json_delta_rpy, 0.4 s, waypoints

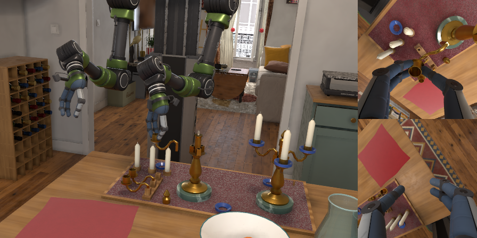R 541 -251 254, 34 -2 -94, -52 -83 -17, 51, tips 0 -35 145, 12 33 146, -12 33 146. L 523 63 200, -2 -2 -100, 74 67 -2, 16, tips 0 15 144, 12 -17 146, -12 -19 146. Base. Camera 1687 325 632, -94 -15 -30, -18 98 6

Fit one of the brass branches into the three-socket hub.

{"right": {"position": {"x": 0.2, "y": -0.2, "z": -0.2}, "rotation": {"roll": -0.1, "pitch": 0.2, "yaw": -0.1}, "grip": 0.40, "thumb": {"thumb_x": 0.0, "thumb_y": 0.2, "thumb_z": -0.5}, "index": {"index_x": 0.0, "index_y": -0.6, "index_z": 0.1}, "middle": {"middle_x": 0.0, "middle_y": -0.6, "middle_z": 0.1}}, "left": {"position": {"x": 23.4, "y": 51.7, "z": 59.7}, "rotation": {"roll": -0.1, "pitch": 1.2, "yaw": -4.3}, "grip": 0.01, "thumb": {"thumb_x": 0.0, "thumb_y": -21.4, "thumb_z": -9.9}, "index": {"index_x": 0.0, "index_y": 17.8, "index_z": -7.0}, "middle": {"middle_x": 0.0, "middle_y": 18.2, "middle_z": -6.3}}}
